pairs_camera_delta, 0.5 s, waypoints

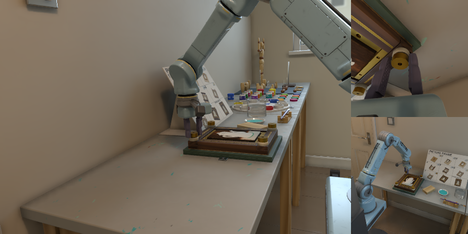R 44 51 913, 7 98 20, -84 16 -51, 32. Base. Camera 304, -7 -98 -20

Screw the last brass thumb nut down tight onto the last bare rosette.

position x=+16 y=-1 z=-7 rotation rx=-4.5 ry=-65.2 rz=-13.1 | base forward=+0 left=+0 turn_left=+0.0
